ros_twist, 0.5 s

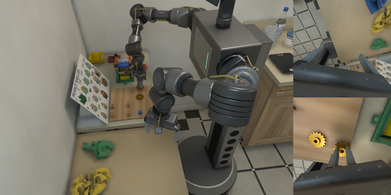R 426 -293 37, 2 2 -100, 34 -94 -1, 22. L 402 341 313, 0 0 -100, 84 -54 0, 110. Base. Camera 508 874 1059, -7 -71 -70, -99 16 -6

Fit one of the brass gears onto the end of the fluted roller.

right_twist: {linear: {x: -0.088, y: -0.107, z: 0.082}, angular: {x: 0.60, y: -0.84, z: -0.02}}
right_gripper: {position: 0.000}
left_twist: {linear: {x: 0.000, y: 0.000, z: 0.000}, angular: {x: 0.00, y: 0.00, z: 0.00}}
left_gripper: {position: 0.110}
cmd_vel: {linear: {x: 0.000, y: 0.000}, angular: {z: 0.000}}
